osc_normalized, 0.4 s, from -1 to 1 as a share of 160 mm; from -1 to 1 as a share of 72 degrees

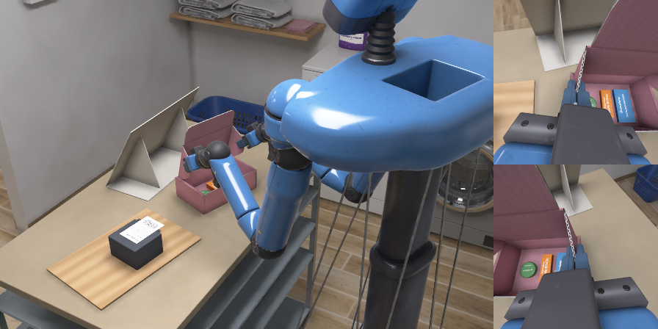R 642 -85 158, 79 10 -60, 15 -99 3, 6. L 633 150 161, 80 -5 -60, -9 -100 -4, 6. Base. Camera -755 1046 1169, 66 -54 -52, -64 -77 -1

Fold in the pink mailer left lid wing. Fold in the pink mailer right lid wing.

[-0.098, 0.046, -0.125, 0.055, -0.218, -0.123, 1.00, -0.094, -0.056, -0.124, -0.043, -0.224, 0.124, 1.00, 0.000, 0.000, 0.000]
